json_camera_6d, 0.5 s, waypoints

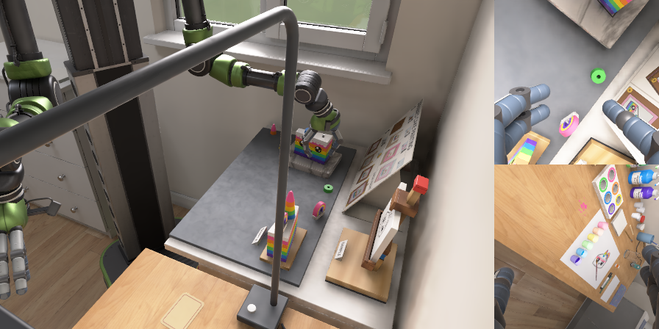R -401 204 634, 20 98 -5, 42 -13 -90, 126, tips 0 -75 146, 12 74 147, -12 74 147. L 240 -43 1181, -2 81 59, 100 1 2, 54, tips 0 36 145, 12 -35 147, -12 -35 146. Base. Camera 835, 0 -81 -59
{"right": {"position": [-0.401, 0.204, 0.634], "rotation": [0.884, -0.154, 0.441, 0.423, -0.135, -0.896], "gripper": 0.126, "thumb": [0.000, -0.075, 0.146], "index": [0.012, 0.074, 0.147], "middle": [-0.012, 0.074, 0.147]}, "left": {"position": [0.240, -0.043, 1.181], "rotation": [-0.006, -0.587, 0.809, 1.000, 0.012, 0.016], "gripper": 0.054, "thumb": [0.000, 0.036, 0.145], "index": [0.012, -0.035, 0.147], "middle": [-0.012, -0.035, 0.146]}, "base": [0.000, 0.000, 0.000]}

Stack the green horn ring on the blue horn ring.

{"right": {"position": [-0.401, 0.205, 0.634], "rotation": [0.884, -0.155, 0.441, 0.423, -0.133, -0.896], "gripper": 0.126, "thumb": [0.000, -0.075, 0.146], "index": [0.012, 0.074, 0.147], "middle": [-0.012, 0.074, 0.147]}, "left": {"position": [0.286, 0.054, 1.239], "rotation": [-0.006, -0.589, 0.808, 1.000, 0.012, 0.016], "gripper": 0.054, "thumb": [0.000, 0.036, 0.145], "index": [0.012, -0.035, 0.147], "middle": [-0.012, -0.035, 0.146]}, "base": [0.000, 0.000, 0.000]}
